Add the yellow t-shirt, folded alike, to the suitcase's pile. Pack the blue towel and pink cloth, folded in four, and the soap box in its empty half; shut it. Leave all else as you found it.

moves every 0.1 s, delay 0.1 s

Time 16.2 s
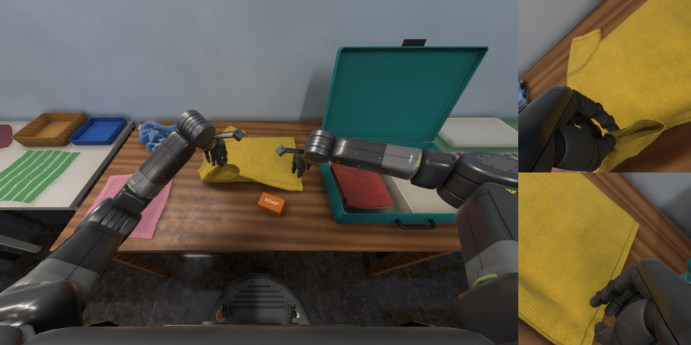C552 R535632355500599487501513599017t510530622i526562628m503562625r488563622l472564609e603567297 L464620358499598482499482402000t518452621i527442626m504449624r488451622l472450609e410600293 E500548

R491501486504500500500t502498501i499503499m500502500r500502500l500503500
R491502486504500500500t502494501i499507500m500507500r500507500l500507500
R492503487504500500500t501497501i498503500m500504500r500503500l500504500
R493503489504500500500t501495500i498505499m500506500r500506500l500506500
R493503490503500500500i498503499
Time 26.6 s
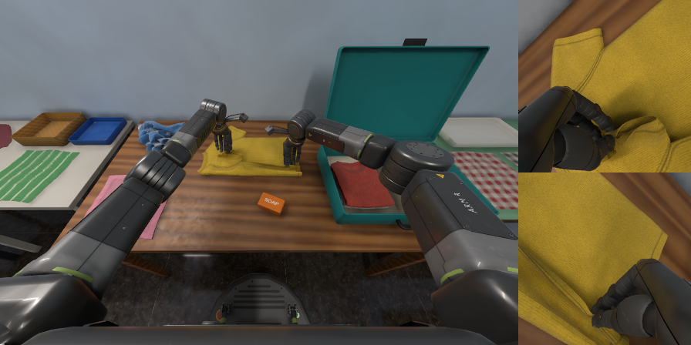C552 R529640376499594466501534594000t514540626i521551626m503549627r488547622l472549609e580570309 L464639392499595468500468405000t517452622i523441627m503449624r488451622l472450609e437582310 E500548

R501500502505500500500 L502501500506500500500t500492497
R500500502505500500500 L501501500505500499500i498515495
R499500503504500500500t502519494i500490497m500495497r500501500l500501500 L500500501505500499500t499494497i498514495m500501499r500499500
R500499503504500500500t501512496i500495498m500498498l500503500 L499500501504500500500t498500500i498510496m500499500r500497500l500497500
R500499503503500500500t500503498i500504501m500503499r500505500l500504500 L500499502503500500500t498511502i499502498m500493501r500490500l500492500
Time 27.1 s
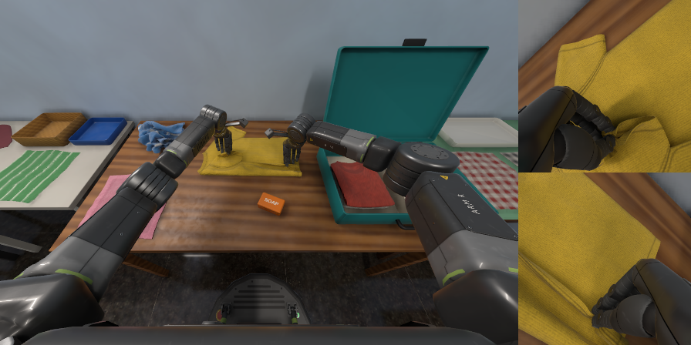C552 R528640377499596473501527596000t515540626i522551626m504549627r488548622l472549609e581570308 L464640393500597476499476403000t517453622i522441627m504449624r488451622l472450609e433586308 E500548

R501499503503500500500t500496499i499507501m500506499r500504499l500508500 L500499503503500500500t498511503m500494502r500494500
R500499503502500500500t500500498i499500499m500503499r500505500l500504500 L500499504t498514502i500499499m500492501r500492500l500493500
R500498504502500500500t500497498i499502498m500504499r500505500l499505500 L500499505502500500500t499508501i500496500r500494500l500495500
R499498504502500500500t500497500i500502499m500504500r500506500l500504500 L500498505503500500500t500506500i500495500m500495500r500493500l500493500
R500498505503500500500t500494500i500506500m500506500r500505500l500506500 L500498505503500500500t500503500i500496500m500497500r500495500l500494500
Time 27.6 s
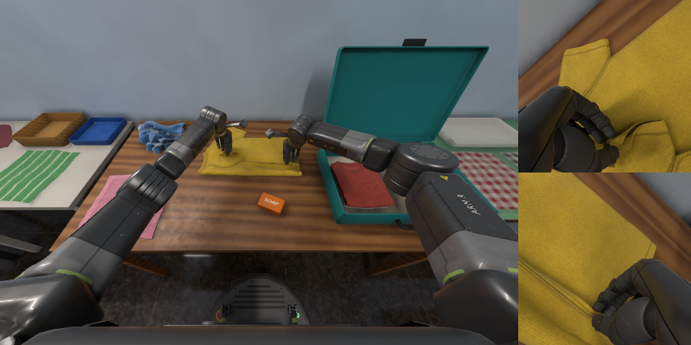C552 R529640380499597477501523597002t515539624i521555625m504555625r488555622l472557609e581570309 L464640396500598480499480402013t515468624i521440625m504439625r488440622l472439609e434586308 E500548

R500498505504500500500t500495500i500505500m500505500r500506500l501505500 L500498505504500500500t500504500i500495500m500496500r500495500l500494500
R500498506504500500500t500494500i500506500m500506500r500506500l500505500 L500498506504500500500l500497500
R500498508504500500500r500505500l500504500 L500498508504500500500t500505500i500495500m500495500r500495500l500495500
R500498509505500499500t500495500i500505500m500505500r500505500l500505500 L499497509505500500500t500502500i500498500m500498500r500498500l500498500
R500497509506500500500t500495500i500504500m500504500r500505500l500505500 L500496509505500500500t500505500i500496500m500495500r500496500l500495500
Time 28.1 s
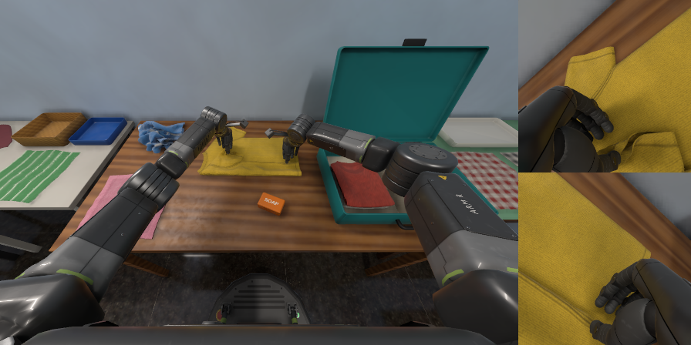C552 R529640384500599483501517599019t515530624i521564625m504564625r488564622l472566609e580571309 L464640400500599486499486401026t515474624i521432625m504433625r488432622l472430609e435585309 E500548

R499496508506500500500t500495500i500505500m500504500r500505500l500504500 L500496508505500500500t500501500i500499500m500499500r500499500l500499500
R500495507505500500500t500495500i500504500m500504500r500504500l500505500 L500495507506500500500t500505500i500495500m500495500r500495500l500495500
R500494506504500500500t500497500l500502500 L500494506506500500500t500501500i500499500m500499500r500499500l501500500
R500491505504500500500t500495500i500504500m500505500r500504500l500505500 L499492505505500500500t500504500i500496500m500496500r500496500l500496500
R500488504504500500500t500499500i500502500m500502500r500502500l500501500 L500488505505500500500t500501500i499500500m501500500r499500500l500499500
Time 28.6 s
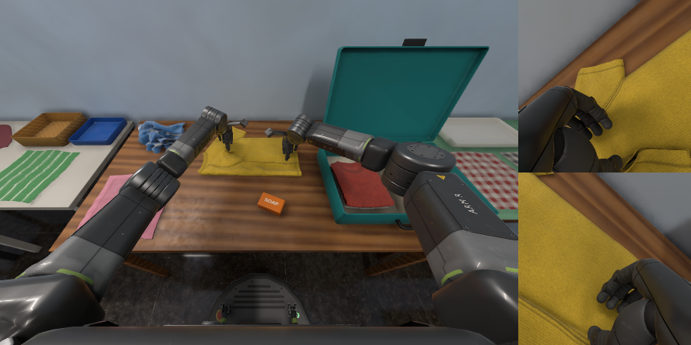C552 R529638388500600491501509600031t515524624i521570625m504570625r488570622l472572609e580570309 L464638404500600495499495400034t515477624i521429625m504429625r488428622l473427609e435585309 E500548

R500485504504500500500t500495500i500505500m500505500r500505500l500505500 L500484504506500500500t500504500i500497500m500496500r500496500l500496500
R500482503504500500500t500499500i500501500m500501500r500501500l500501500 L500482504506500500500t500501500i500500501m500499500r500500499l501500500
R500479503503500500500t500496500i500504500m500503500r500504500l500504500 L499480503505500500500t500503500i500497500m500497500r500497500l500497500
R500476502503500500500t501499500i500501500m500501500r500501500l500501500 L500477503505500500500t501500500i500500499m500501500r500500501l499500500
R500475501503500500500t501496500i500503500m500503500r500503500l500503500 L500474502506500500500t500503500i500497500m500497500r500497500l500497500
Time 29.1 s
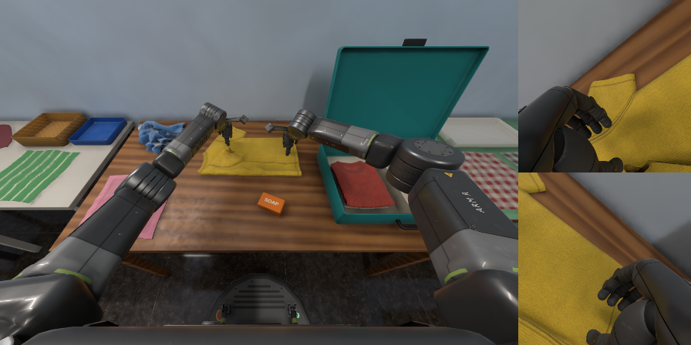C552 R529631390500600497501503600040t514520624i521575625m504575625r488575622l472577609e582566309 L464631407500600503499503400040t515481624i521426626m504425625r487425622l473423609e432585309 E500548

R500473501503500500500 L500473502506500500500m500498500
R499479500502500500500t500498500 L500479501504500500500t500502500i500498500
R500487500 L500488500r500499500
L499496499501500500500
hold
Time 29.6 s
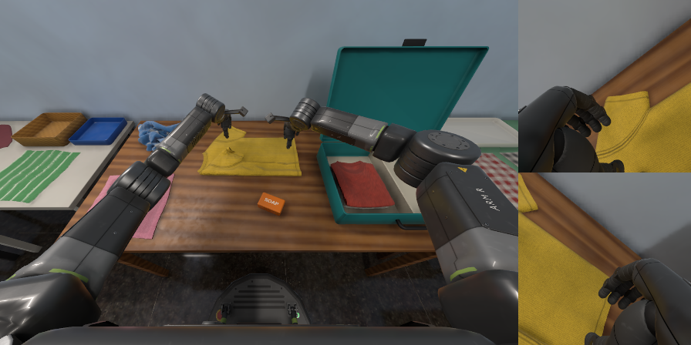C552 R529622391500600500501500600045t515517624i521577625m504577625r488577622l472579609e583563309 L464622409500599510499510401044t515483624i521424625m504423625r487423621l473421609e429584309 E500548

hold
B501500500
B508500500
B520500500
B533500500
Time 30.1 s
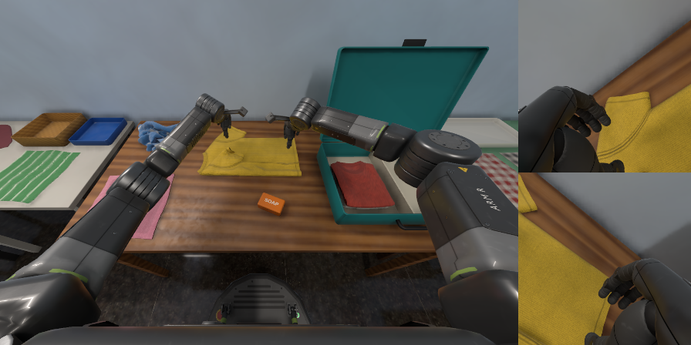C551 R529621392500600500501500600045t515517624i521577625m504577625r488577622l472579609e583563312 L464621409500599511499511401044t515483624i521424625m504423625r487423621l473421609e429585311 E500548

B543500500
L500503503 B548500500
B548500500
B545500500
B537500500
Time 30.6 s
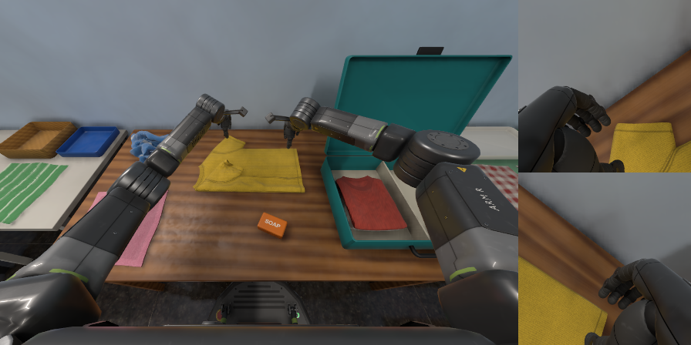C552 R529623391500600499501501600045t515517624i521577625m504577625r488577622l472579609e583563310 L464623408500600510499510400044t515483624i521424625m504423625r487423621l473421609e429585310 E500548

B526500500
B513500500
hold
hold
hold
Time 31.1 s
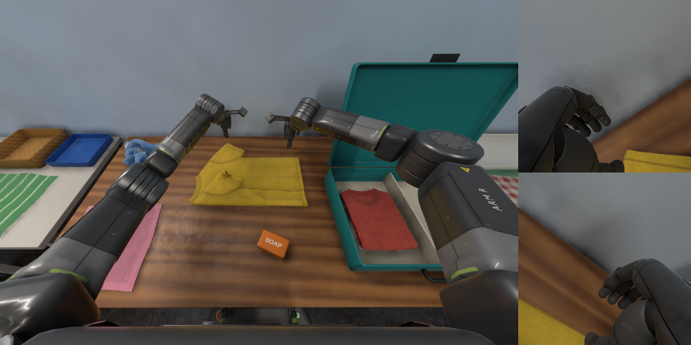C552 R529622390500600500501500600045t515517624i521577625m504577625r488577622l472579609e584563308 L464622408500599510499510401044t515483624i521424625m504423625r487423621l473421609e428585307 E500548

hold
hold
hold
L500498499
hold
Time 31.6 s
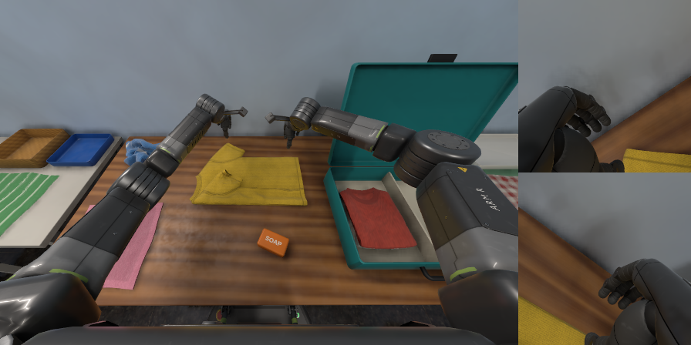C552 R529622391500600500501500600045t515517624i521577625m504577625r488577622l472579609e583563309 L464622408500599510499510401044t515483624i521424625m504423625r487423621l473421609e429585308 E500548

hold
hold
R500502498t500501500i500499500m500499500r500499500 L500500499499502500500r500501500
R500504496t500502500i500498500m500498500r500498500l500499500 L501502499499504500500t500499500l500501500
R501507495t500505500m500499500 L501503498498506500500t500495500i500502500m500502500
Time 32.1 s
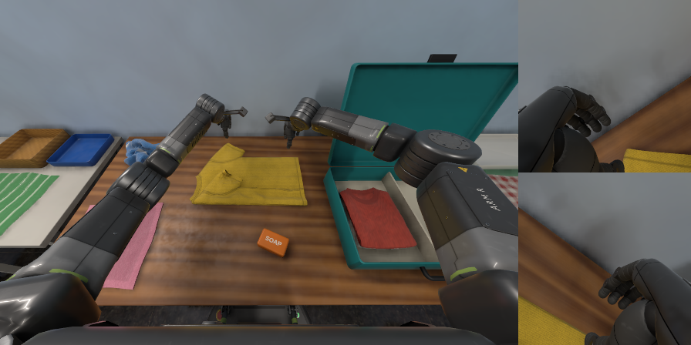C552 R529622391500600500501500600044t515517624i521576625m504576625r488577622l472579609e584563309 L464622408500600510498510400044t515483624i521424625m504423625r487423621l473421609e429584308 E500548

R502508494t500502500i500498500m500498500r500498500 L500505498497508500500t500498500r500502500l500502500
R502511494t500502500m500499500l500498500 L500507498497509500500t500497500
R502512493t500507499i500496499m500497499r500498500 L500509498497509500500t501493499i500504500m500503500r500502500l500502500
R502514494t500501500i500499500m500499500 L501511498497509501500t500499500i500501500m500501500
R502515494t500504500i500497500m500498500l501498500 L500512498497509501500t500495499i500503500m500502499r500502500l500502500
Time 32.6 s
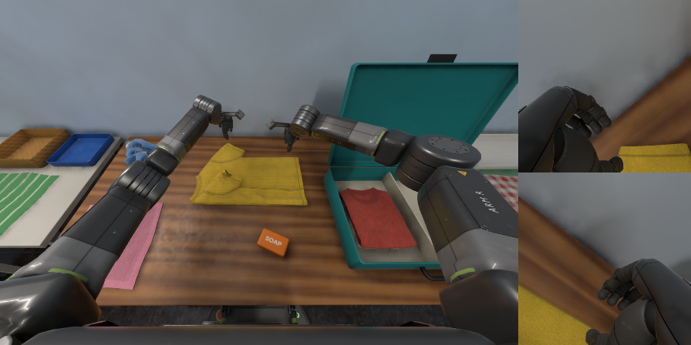C552 R530628388500600500501500600034t515524624i521572625m504573625r488574622l472576609e585566308 L465626408500600505484505401034t515476624i521427625m504427625r487425621l473423609e430584309 E500548

R501516494t500499501i500501501m500501501 L501514498497509500500t500503500i500500501m500501500r500501500
R501515495t500498500i500500501m500499500l500499500 L501515498498508500500i500501500r500501500
R501515495i500501500 L501516498498507500500i500499500
R501515496 L500516498499506500500
R500515497t500499500 L500516498499505500500
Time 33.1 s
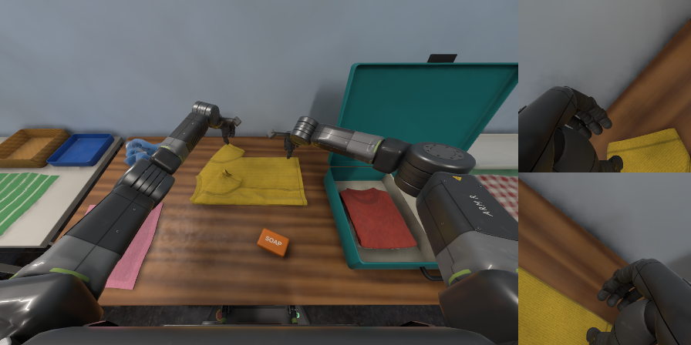C552 R530636386500600500501500600036t515522624i521573625m504572625r488573622l472575609e586570307 L465635407500600500470500405036t515479624i521427625m504428625r487427621l473425609e434583310 E500548

R500514498 L500516498500504500500
R500513498 L499515498500503500500
R500510498 L499514498
R499509498 L500512498500501500500
R499507499 L500510498500501500500
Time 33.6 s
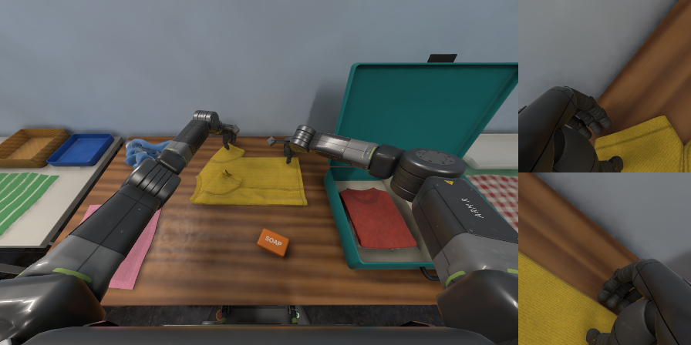C552 R530642386500600500501500600036t515521624i521573625m504572625r488573622l472575609e585573306 L465642407500600500466500406036t515479624i521427625m504428625r487427621l473425609e437584310 E500548

R499504499
Rt500502500i500498500m500498500r500497500l500498500 L500501498t500498501i500503500m500502500r500502500l500502500
R500501498i500499500m500499500r500494500l500495500 L499501497t500497500i500502500m500501500r500506500l500506500
R500501497t501507499i500496499m500499499l500495500 L499501497t500491499i500505499m500503499r500506500l500506500
R500501496t500504500i500496500m500497500r500498500l500498500 L498501496t501485497i500508499m500505499r500505500l500505500
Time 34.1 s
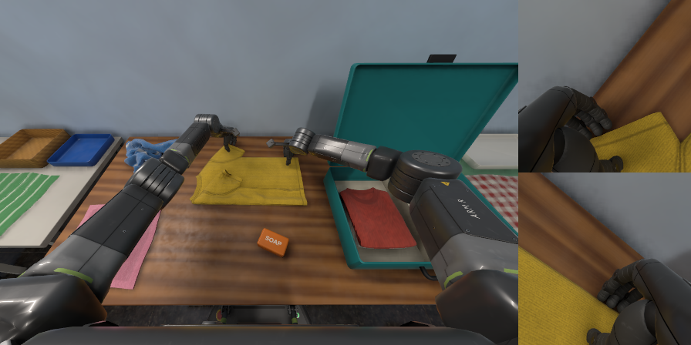C552 R530644386500600500501500600033t515523624i521571625m504571625r488568622l472571609e584574307 L465644407500600500465500406032t515476624i521430625m504429625r487432621l472430609e438584310 E500548

R500501496i500499500m500499500r500498500l500498500 L499501496i500507499r500503500l500503500
R500500496t501507499i500497500m500498500r500498500l500497500 L498500496t501490498i500505499m500504500r500503500l500503500
R500500496t501512497i500494498m500496499r500497500l501496500 L498499496t500494499i500504499m500504500r500504500l500504500
R500500496r500497500 L498499496t500495499i500504499r500504500l500504500
R500500496t501508498i500495499m500496499r500497500l500498500 L499499496t500496499i500504499m500503499r500504500l500504500
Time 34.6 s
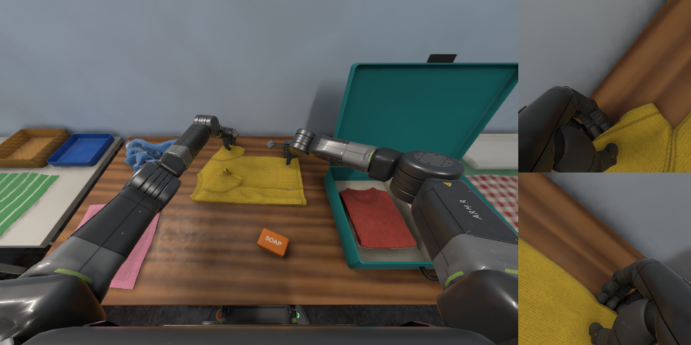C552 R530644384500600500501500600015t516535622i521564623m504566624r488565622l473566609e585574306 L464644406500600500465500406009t516461621i521439624m504436624r487438622l472436609e435586309 E500548

R500499496m500498500 L499499496t500496499i500503500m500503499r500503500l500503500
R501499496t500503500i500498500m500498500r500498500l500498500 L499499496
R500499496t500503500i500497500m500498500r500498500l500498500 L499499496i500502500m500502500r500502500l500502500
R500499496m500498500r500498500l500497500 L499499495t500497499i500503499m500502500r500502500
R500499496t500503500i500497500m500497500r500497500 L499499495m500502500r500502500l500502500
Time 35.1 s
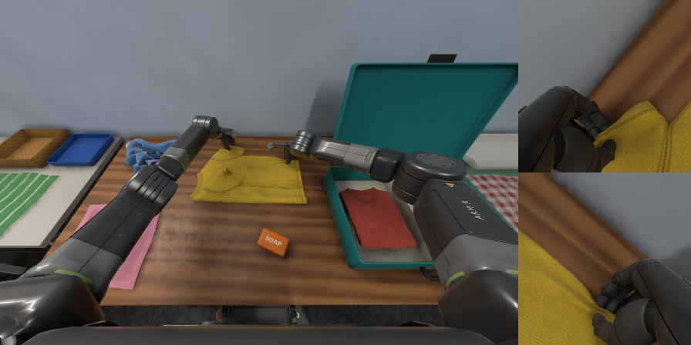C552 R530644383500600500501500600008t516539621i521561624m504563624r488562622l472564610e586574305 L464644405500600500465500406003t516459621i521442624m504439624r487441622l472439609e433588307 E500548

R500499496i500497500l500498500 L499499496m500502500
R500500496t500503499i500496499m500497500r500498500l500498500 L499499496i500503500r500501500
R500500496t500504499m500497500r500498500l500497500 L499499496
Ri500496499r500498500 L499499497t500497500m500502500r500501500l500501500
L499499498i499504499r500501500
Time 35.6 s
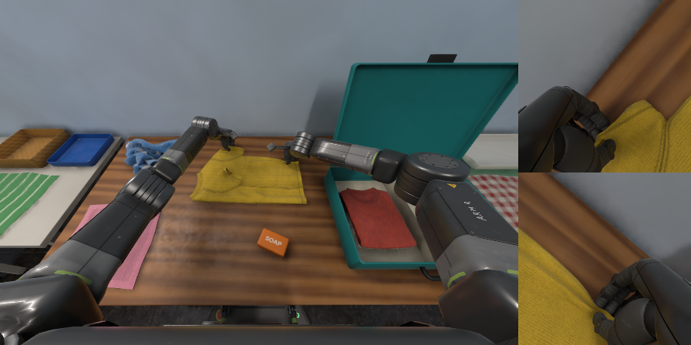C552 R530644381500600500501500600004t516541621i521559624m504561625r488558622l472560610e587574305 L463644403500600500465500406001t516458621i521443624m504441624r487443622l472441609e431589307 E500548

Rt500504499i499495499m500497499r500498500l500499500 Lt500496499m500502500r500502500l501502500
Rt500505499 Lt501495499i500505499m500502500r500502500
Rl500499500 Lm500502500l500502500
Rm500497499r500499500l501499500 Lm500503499r500501500
Rt500506498i500494499l501499500 Lt501494498i499506498r500502500l500502500
Rr500499500l500499500 Li499507498m500503499
Rm500497499l500499500
Ri500494498m500496499r500499500l500499500
